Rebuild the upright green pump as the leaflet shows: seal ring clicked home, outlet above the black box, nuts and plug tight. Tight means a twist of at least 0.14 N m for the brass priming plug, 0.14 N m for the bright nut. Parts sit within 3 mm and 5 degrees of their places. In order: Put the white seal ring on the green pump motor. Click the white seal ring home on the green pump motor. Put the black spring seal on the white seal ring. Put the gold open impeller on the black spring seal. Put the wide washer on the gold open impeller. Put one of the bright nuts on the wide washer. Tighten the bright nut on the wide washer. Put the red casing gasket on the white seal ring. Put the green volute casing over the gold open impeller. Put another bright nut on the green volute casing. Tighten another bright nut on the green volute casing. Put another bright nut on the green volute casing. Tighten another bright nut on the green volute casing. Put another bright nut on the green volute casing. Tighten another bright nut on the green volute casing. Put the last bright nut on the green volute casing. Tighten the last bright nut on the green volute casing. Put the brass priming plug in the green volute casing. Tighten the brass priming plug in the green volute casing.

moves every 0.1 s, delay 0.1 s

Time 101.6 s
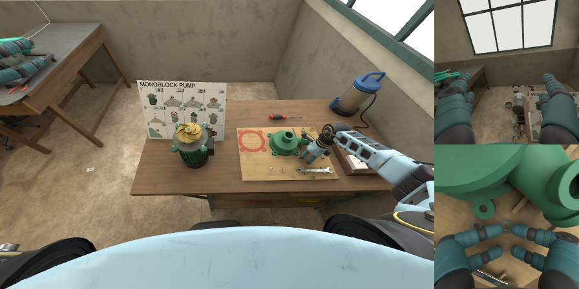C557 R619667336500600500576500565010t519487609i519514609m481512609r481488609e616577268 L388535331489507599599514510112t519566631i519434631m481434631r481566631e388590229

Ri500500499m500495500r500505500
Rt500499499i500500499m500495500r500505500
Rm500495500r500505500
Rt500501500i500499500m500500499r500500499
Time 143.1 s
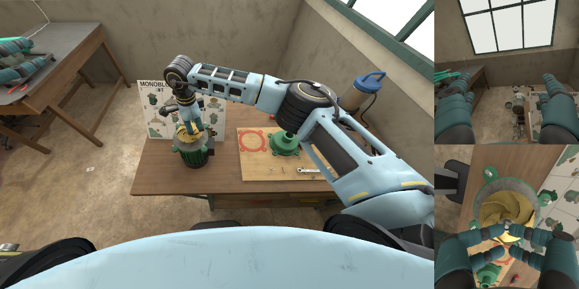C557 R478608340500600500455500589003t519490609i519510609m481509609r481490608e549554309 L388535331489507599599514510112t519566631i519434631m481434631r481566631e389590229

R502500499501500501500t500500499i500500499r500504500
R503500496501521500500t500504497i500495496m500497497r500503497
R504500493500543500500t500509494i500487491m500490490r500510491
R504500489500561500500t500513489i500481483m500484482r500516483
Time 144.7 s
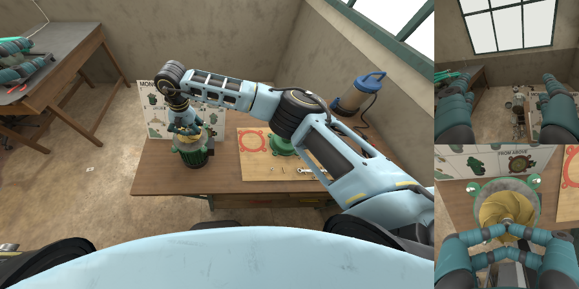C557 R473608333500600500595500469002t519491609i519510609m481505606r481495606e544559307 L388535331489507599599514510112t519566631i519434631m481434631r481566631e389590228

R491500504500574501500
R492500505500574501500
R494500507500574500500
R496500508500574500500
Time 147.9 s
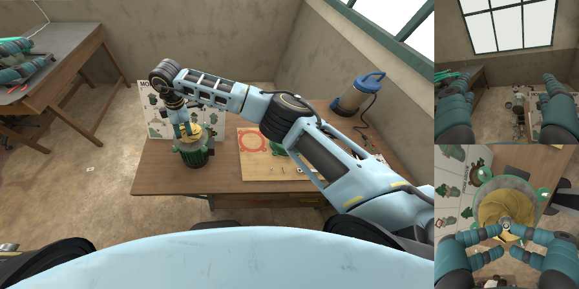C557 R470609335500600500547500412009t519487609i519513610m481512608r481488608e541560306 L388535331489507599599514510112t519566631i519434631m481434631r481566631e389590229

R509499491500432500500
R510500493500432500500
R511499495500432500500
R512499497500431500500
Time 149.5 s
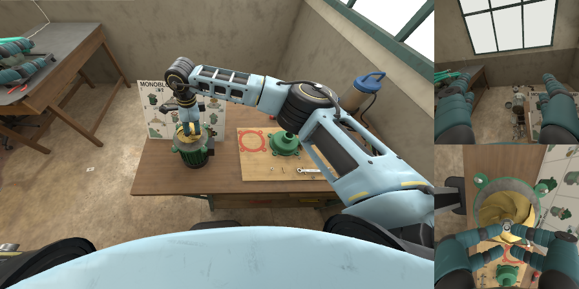C557 R479609339500600500476500597009t519487609i519513609m481512609r481488609e550555309 L388535331489507599599514510112t519566631i519434631m481434631r481566631e389590229

R500499503500473500500t500505500m500495500r500505500
R501500501500488500500t500499500i500501500m500495500r500505500
R501500499500499500500t500503498i500496497m500497498r500503498
R503500496500521500500t500507493i500488490m500490491r500510491
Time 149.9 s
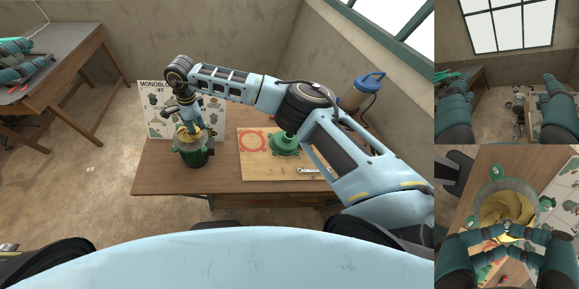C557 R478608340500600500446500584003t519490609i519510609m481507609r481493609e549555309 L388535331489507599599514510112t519566631i519434631m481434631r481566631e389590229

R504500492500543500500t500513490i500481484m500484484r500516484
R504499489500561500500t500514488i500480481m500483483r500517483
R502499487500569500500m500484485r500516485
R500500487500572500500
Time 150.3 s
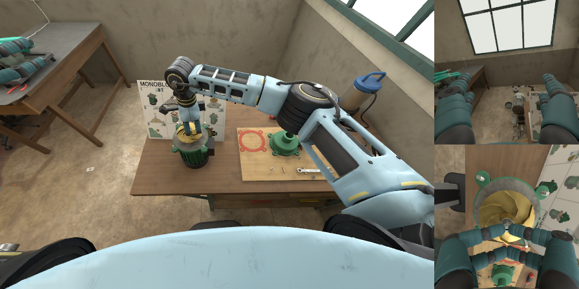C557 R479609338500600500498500600002t519491609i519510609m481505607r481496607e550555309 L388535331489507599599514510112t519566631i519434631m481434631r481566631e389590228

R498499487500573500500
R496499487500574500500
R494500488500574500500
R492500490500574501500e493509497
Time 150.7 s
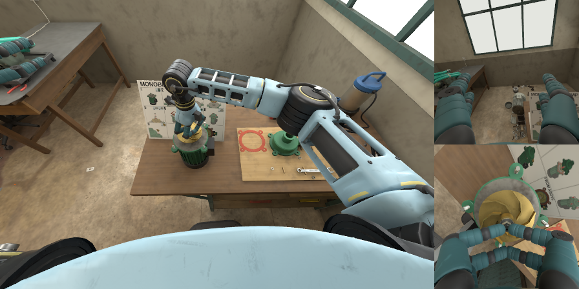C557 R478609335500600500563500578002t519491609i519510609m481505607r481496607e550556308 L388535331489507599599514510112t519566631i519434631m481434631r481566631e389590228

R491500492500574501500
R490500493500574501500
R489499495499573500500
R489499498499573500500
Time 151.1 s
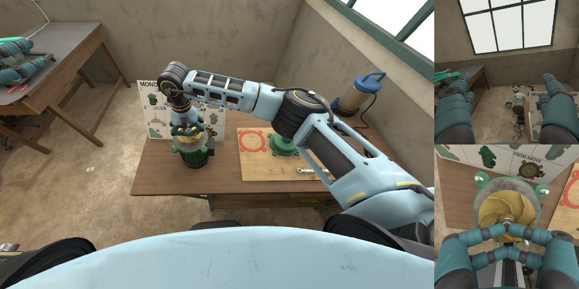C557 R474609333500600500600500498002t519491609i519510609m481505607r481496607e547559307 L388535331489507599599514510112t519566631i519434631m481434631r481566631e389590228

R489500500500573500500
R490499502500574501500
R491499504500574501500
R492499506500574501500
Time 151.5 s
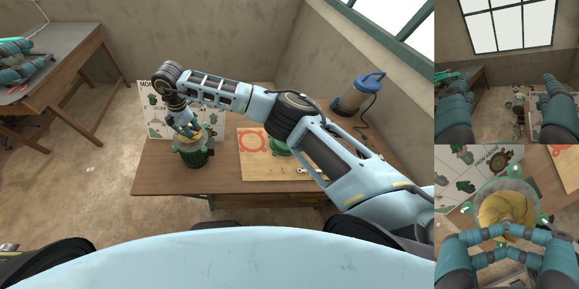C557 R471609334500600500575500434002t519491609i519510609m481505607r481496607e543559306 L388535331489507599599514510112t519566631i519434631m481434631r481566631e389591228

R494499507500574500500
R496499508500574500500
R498500509500574500500e489504496
R500500509500574500500e492506496
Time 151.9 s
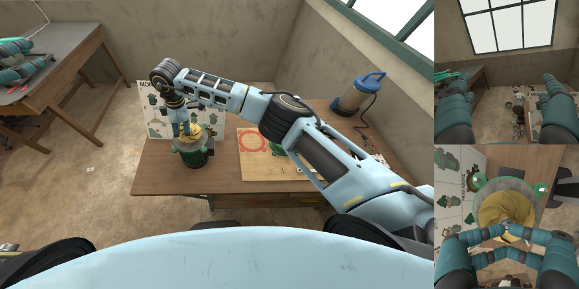C557 R470609338500600499495499400002t519491609i519510609m481505607r481496607e539560305 L388535331489507599599514510112t519566631i519434631m481434631r481566631e388591228

R503499509501574500500
R505500508500574500500
R507500507500574500500
R509500505500574500500
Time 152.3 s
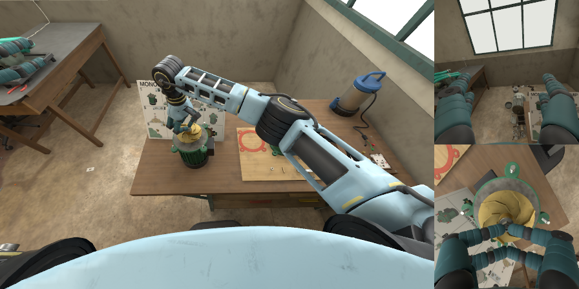C557 R471609341500600500431500427002t519491609i519510609m481505607r481496607e538561305 L388535331489507599599514510112t519566631i519434631m481434631r481566631e388590228

R509500503500570500500
R507499502500552500500
R504499500
hold
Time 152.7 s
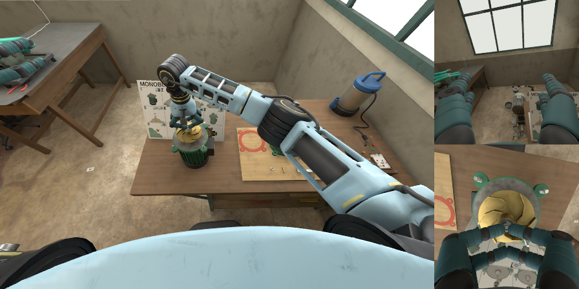C557 R474609342500600500401499488002t519491609i519510609m481505607r481496607e540563305 L388535331489507599599514510112t519566631i519434631m481434631r481566631e388590229

hold
hold
hold
Rt500511491i500484486m500488489r500512489
R499499499500497500500t500504498i500494496m500495497r500505497
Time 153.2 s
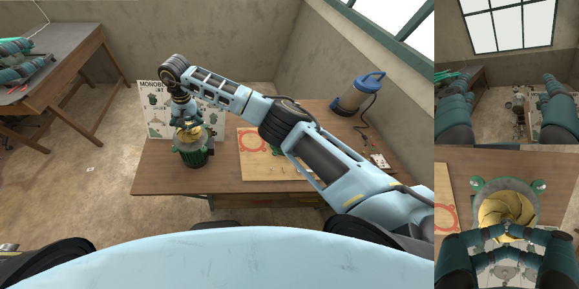C557 R474609342499600500400499494002t519491609i519510609m481505607r481496607e541564305 L388535331489507599599514510112t519566631i519434631m481434631r481566631e388590229

R496499499500480500500t500499500i500501500m500501500r500499500
R493500498500459500500t500496500i500504500m500503500r500497500
R491500496501443500500m500503499r500497499
R491499494501435500500i500503500
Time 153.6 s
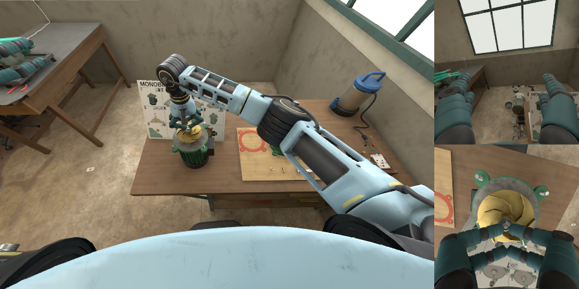C557 R472609342500600500407500462008t519487609i519512609m481508607r481493607e539562305 L388535331489507599599514510112t519566631i519434631m481434631r481566631e389590229

R493499492501433500500
R495499491500432500500
R496499490500432500500
R498499489500432500500t500501500m500502501r500497501e499499500
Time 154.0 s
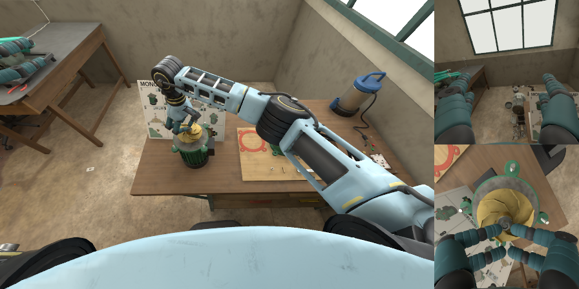C557 R470609340500600500457500410010t519487609i519513609m481509607r481492607e539560305 L388535331489507599599514510112t519566631i519434631m481434631r481566631e389590229

R500500488500431500500m500503502r500497502
R502500487500431500500r500497502
R504500488500431500500
R506499489500432500500r500498501
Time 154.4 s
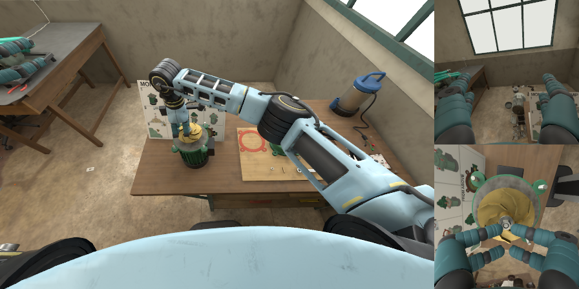C557 R470609336500600500530500405009t519488609i519513609m481512608r481489609e540560306 L388535331489507599599514510112t519566631i519434631m481434631r481566631e389590229

R507499490500432500500m500501501
R509499491500432500500
R510499493500431500500
R512499494500431500500
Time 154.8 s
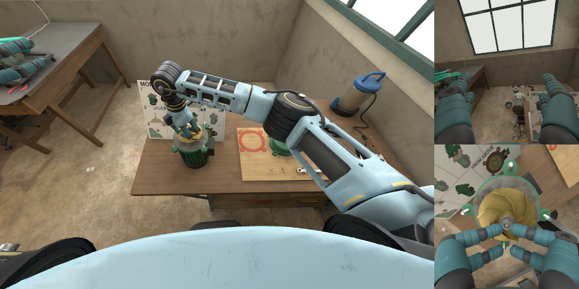C557 R472609334500600500587500450009t519488609i519513609m481512609r481487609e544559307 L388535331489507599599514510112t519566631i519434631m481434631r481566631e389590229

R512499496500432500500
R513500498500432500500
R512500501500432500500
R512499503500431500500e508499502
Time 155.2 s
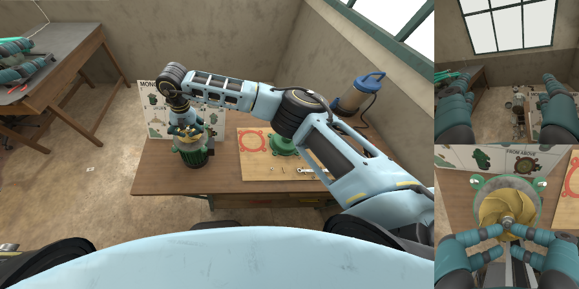C557 R475609333500600500599500514009t519488609i519513609m481512609r481487609e547558308 L388535331489507599599514510112t519566631i519434631m481434631r481566631e389590229

R510499505500431500500
R509500506500431500500
R508500507500432500500
R507500508500432500500
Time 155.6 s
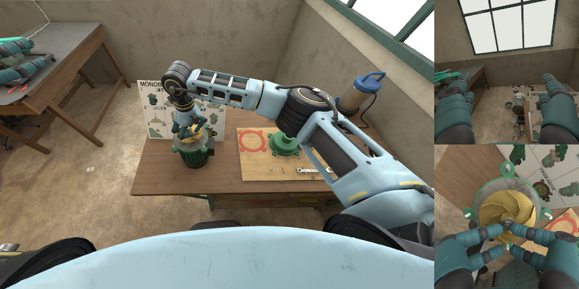C557 R478609335500600500556500583009t519488609i519513609m481512609r481487609e550557309 L388535331489507599599514510112t519566631i519434631m481434631r481566631e389590229

R505499509500432500500
R502499510500431500500
R500499510500431500500
R498499509500435500500t500505500i500495500m500495500r500505500
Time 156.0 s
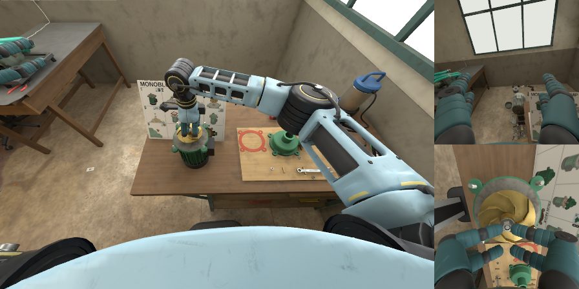C557 R479609338500600500485500599009t519488609i519513609m481512609r481487609e550555309 L388535331489507599599514510112t519566631i519434631m481434631r481566631e389590229

R499499506500453500500
R500499503t500505500i500495500m500495500r500505500
R501499501501488500500t500500499i500500499m500495500r500505500
R502500500501499500500t500503497i500495496m500496497r500503497
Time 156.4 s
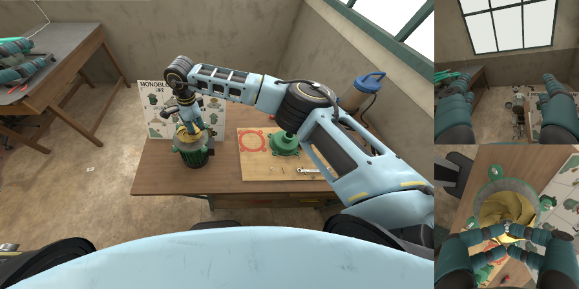C557 R478609340500600500447500585003t519491610i519511610m481507609r481493609e549554309 L388535331489507599599514510112t519566631i519434631m481434631r481566631e389590229

R503500497500520500500t500508493i500487490m500490491r500510491
R504500493500543500500t500513489i500481483m500484483r500516484
R504500489500561501500t500514488i500480481m500484483r500516484
R502500487500570501500m500484485
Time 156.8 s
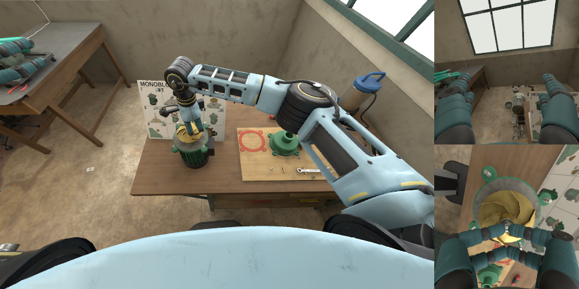C557 R479609339500600500470500595003t519491609i519510609m481505607r481495607e549555309 L388535331489507599599514510112t519566631i519434631m481434631r481566631e389590229

R500500487500573500500r500515486e502508499
R498499487499573500500e500509498
R496499487499573500500
R494500488500574500500
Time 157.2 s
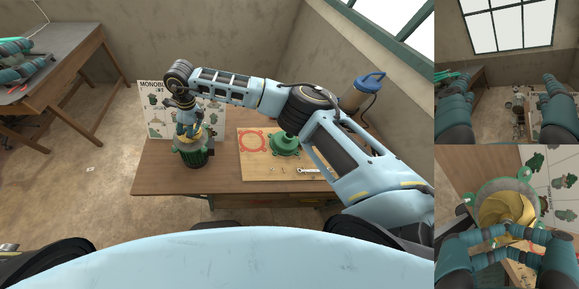C557 R478609335500600500546500589003t519491609i519510609m481505607r481495606e551556308 L388535331489507599599514510112t519566631i519434631m481434631r481566631e389590228

R492500490500574500500
R491500491500574500500
R490500493500573501500
R489500496500573501500
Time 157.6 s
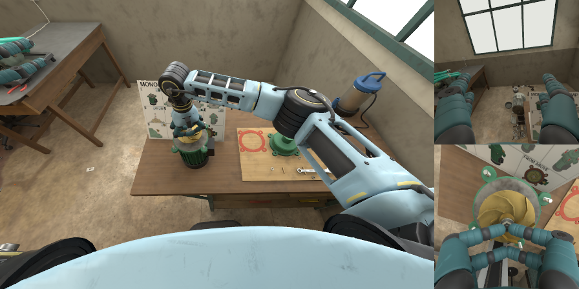C557 R475609333500600500598500518003t519491609i519510609m481505607r481495606e548558307 L388535331489507599599514510112t519566631i519434631m481434631r481566631e389591228

R489500498500574501500
R489499500500574501500
R490500502500574500500
R491500504500574500500e483505495
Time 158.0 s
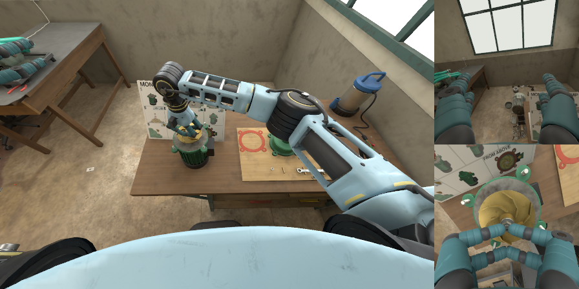C557 R472609334500600500581500442003t519491609i519510609m481505607r481495606e544559306 L388535331489507599599514510112t519566631i519434631m481434631r481566631e389591228

R492500506500574500500e485506494
R494499507500574501500
R496499508500573501500
R498500509500573500500
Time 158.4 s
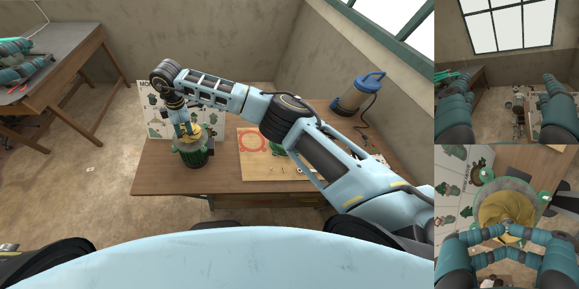C557 R470609337500600500515500401003t519491609i519510609m481505607r481495606e540560305 L388535331489507599599514510112t519566631i519434631m481434631r481566631e388590228

R500500509500574500500
R503500509500574500500
R505500508500574500500
R507500507500574500500
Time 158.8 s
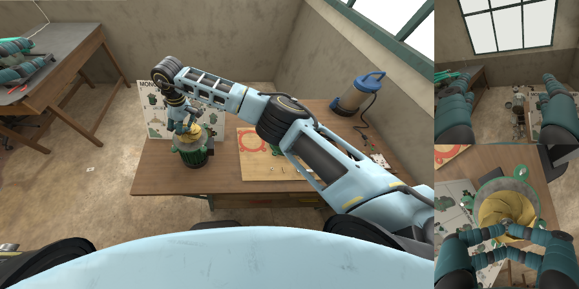C557 R471609340500600499439499421002t519491609i519510609m481505607r481495606e538561305 L388535331489507599599514510112t519566631i519434631m481434631r481566631e388590229

R508500505500574500500
R509499503501570500500
R507500502500552500500
hold
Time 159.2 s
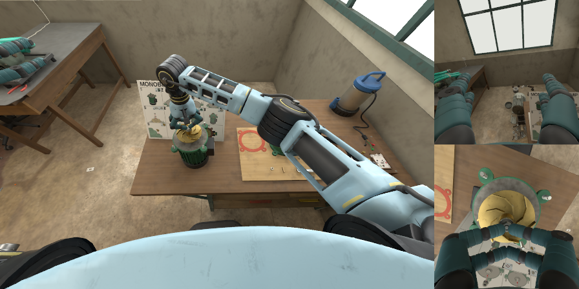C557 R473609342500600500403500477002t519491609i519510609m481505607r481495606e540562305 L388535331489507599599514510112t519566631i519434631m481434631r481566631e388590229

R501499500500513500500
hold
hold
hold
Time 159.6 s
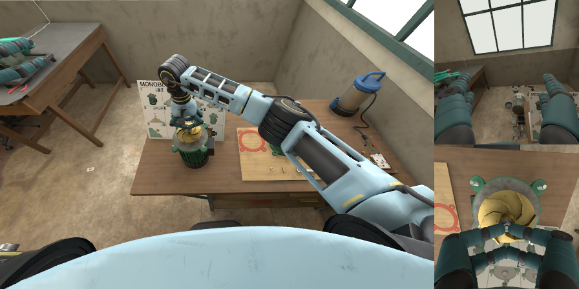C557 R474609342500600500400500494002t519491609i519510609m481505607r481495606e541563306 L388535331489507599599514510112t519566631i519434631m481434631r481566631e388590229

Rt500511491i500484486m500488489r500512490
R499500499500497500500t500504497i500494496m500496497r500504497
R496500499500479500500t500499500i500501500m500501500r500499500e495499498
R493499498500459500500t500497500i500504500m500503500r500497500e493498497
R491499496500443500500t500496500
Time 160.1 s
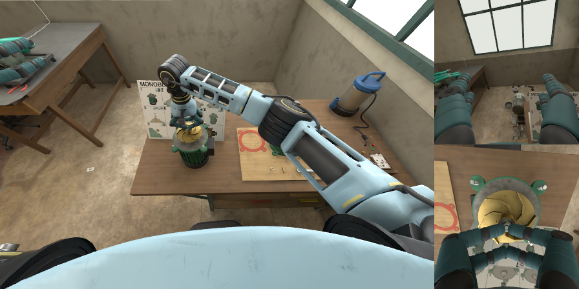C557 R474609342500600500401500489003t519490609i519510609m481506607r481494607e540563305 L388535331489507599599514510112t519566631i519434631m481434631r481566631e388590229

R491499494501435500500i500503500m500502499r500498499
R493499492501433500500i500501500
R495499490501432500500t500501500m500503500r500498500
R496499489500432500500t500501500m500503502r500497502
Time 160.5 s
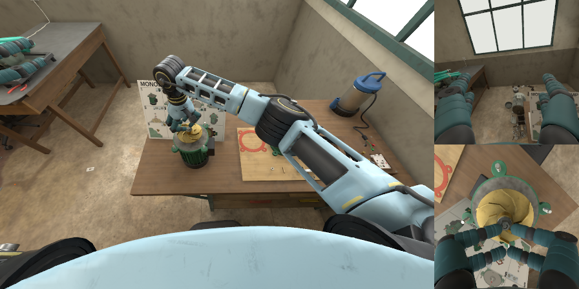C557 R471609341500600500427500431010t519486609i519513609m481508607r481491606e539562305 L388535331489507599599514510112t519566631i519434631m481434631r481566631e389590229

R498500489500432500500m500503502r500497502
R499499488500431500500
R502500488500431500500m500502501
R504499488500431500500r500499501
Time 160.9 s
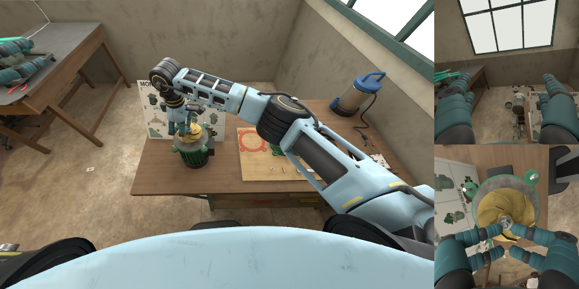C557 R470609337500600500502500400009t519487609i519513609m481511609r481488608e540560306 L388535331489507599599514510112t519566631i519434631m481434631r481566631e389590229

R506500489500432500500
R507499490500432500500
R509499491500432500500
R510499493500432500500e511499503
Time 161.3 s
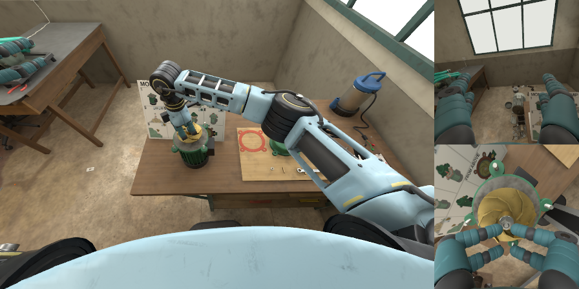C557 R471609335500600500563500422009t519487609i519513609m481512609r481488609e542559307 L388535331489507599599514510112t519566631i519434631m481434631r481566631e389590229

R512500494500432500500e511501503
R512500496500431500500
R513500498500431500500
R512499501500431500500
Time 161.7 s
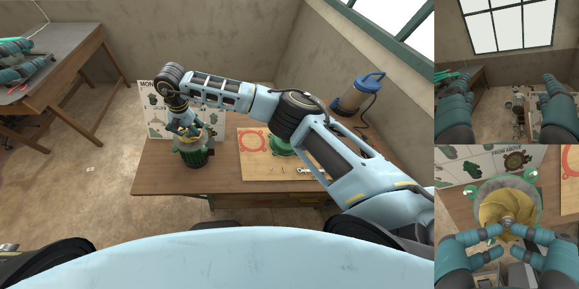C557 R474609333500600500599500485009t519487609i519513609m481512609r481488609e546559308 L388535331489507599599514510112t519566631i519434631m481434631r481566631e389590229

R512499503500432500500
R510499505500432500500
R509499506500432500500
R508500507500431500500
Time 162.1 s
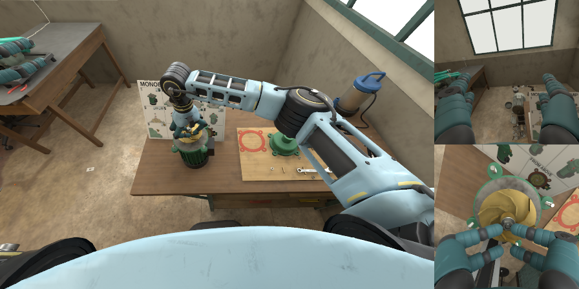C557 R477609334499600500577500564009t519487609i519513609m481512609r481488609e550557309 L388535331489507599599514510112t519566631i519434631m481434631r481566631e389590229

R507500509500431500500
R505499510500431500500
R503499510501432500500
R500499510501432500500
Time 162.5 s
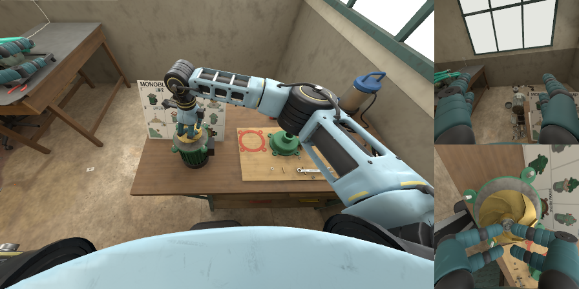C557 R479609337500600500522500598009t519487609i519513609m481512609r481488609e551556309 L388535331489507599599514510112t519566631i519434631m481434631r481566631e389590229

R498499509501435500500t500505500i500495500m500495500r500505500
R498499506500452500500
Rt500505500i500495500m500495500r500505500
Rt500500499i500500499m500495500r500505500
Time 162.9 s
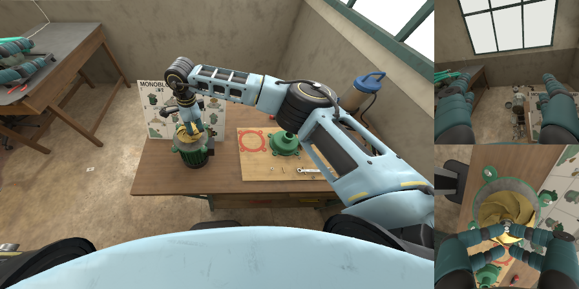C557 R478609340500600500451500587003t519490610i519510610m481509609r481492609e549554309 L388535331489507599599514510112t519566631i519434631m481434631r481566631e389590229

R502500500500500500500t500503497i500495496m500497497r500503497
R503500496500521500500t500508493i500487489m500490491r500510491
R504500493500543500500t500513489i500482483m500484484r500516484
R504500489500561500500t500514488i500480481m500484484r500516484e506507500
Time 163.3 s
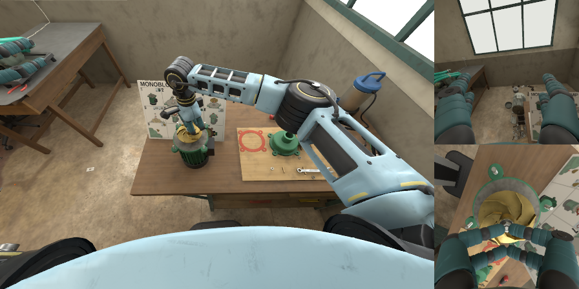C557 R478609340500600500456500590003t519491609i519510609m481506607r481495607e549554309 L388535331489507599599514510112t519566631i519434631m481434631r481566631e389590229

R503500488500569500500e504508500
R501500487500572500500e503509499
R499500487500573500500m500485486
R496500487500574500500
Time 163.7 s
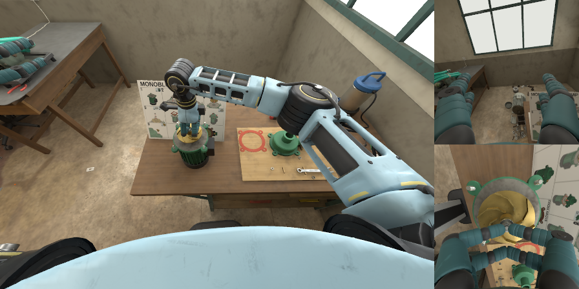C557 R479609337500600500517500598003t519491609i519510609m481505606r481495607e551556309 L388535331489507599599514510112t519566631i519434631m481434631r481566631e389590228

R494500488500574500500
R492499489499574501500
R491499491499574501500
R490500493500573501500
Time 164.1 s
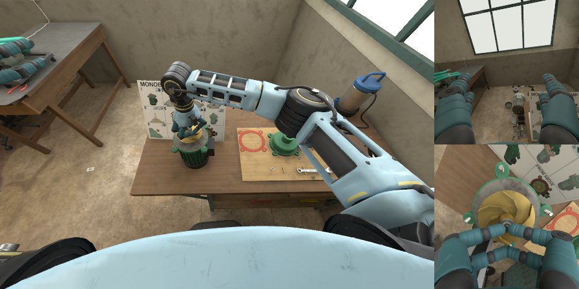C557 R477609334500600500583500555003t519491609i519510609m481505606r481495607e549558308 L388535331489507599599514510112t519566631i519434631m481434631r481566631e389591228

R489500495500573500500
R489500497500573500500
R489500500500574500500
R490499502500574501500
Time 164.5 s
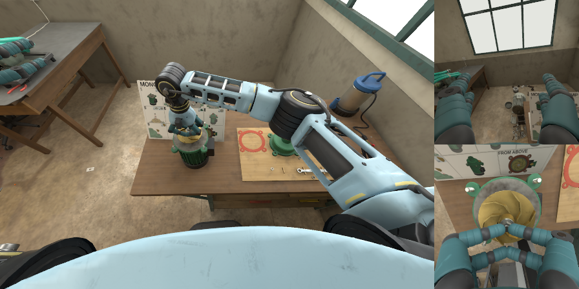C557 R473609333500600500598500479003t519491609i519510609m481505606r481495607e546559307 L388535331489507599599514510112t519566631i519434631m481434631r481566631e389591228

R491499504500574501500
R492499506500574501500e486506495
R494500507500574500500
R496500508500574500500
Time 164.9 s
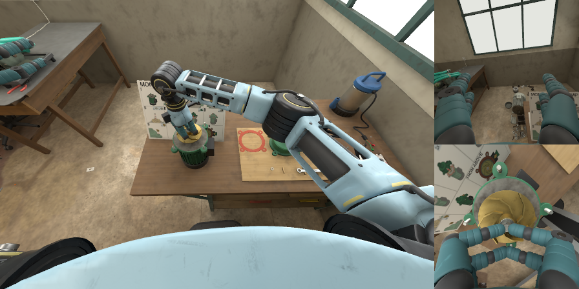C557 R470609336500600500543500410003t519491609i519510609m481505606r481495607e540560306 L388535331489507599599514510112t519566631i519434631m481434631r481566631e388591228

R498500509500574500500
R500500509500574500500
R502500509500573500500
R504500508500573500500
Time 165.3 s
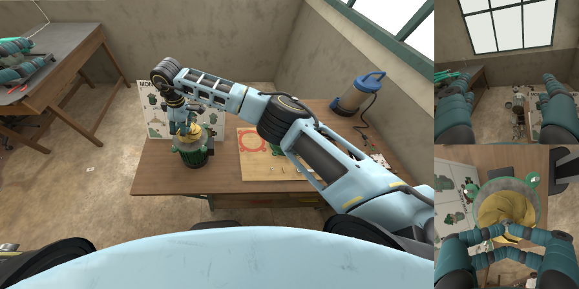C557 R470609339500600499465500406002t519491609i519510609m481505606r481495607e538561305 L388535331489507599599514510112t519566631i519434631m481434631r481566631e388590229

R507500507500574500500
R508499505501574500500
R509499504501571500500
R507500502500552500500
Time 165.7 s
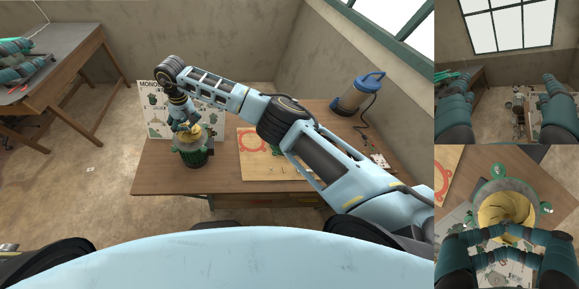C557 R472609342500600500408500460002t519491609i519510609m481505606r481495607e540562305 L388535331489507599599514510112t519566631i519434631m481434631r481566631e388590229

hold
R501499500500513500500
hold
hold
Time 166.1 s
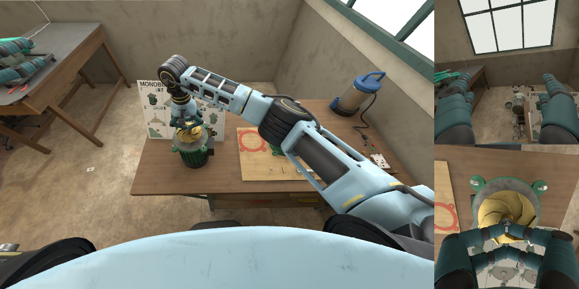C557 R474609342500600500400500493002t519491609i519510609m481505606r481495607e540563306 L388535331489507599599514510112t519566631i519434631m481434631r481566631e388590229

hold
hold
Rt500511491i500484486m500488489r500512489
R499500500500496500500t500504497i500494496m500496497r500504497
R496499499500479500500t500499500i500501500m500501500r500499500
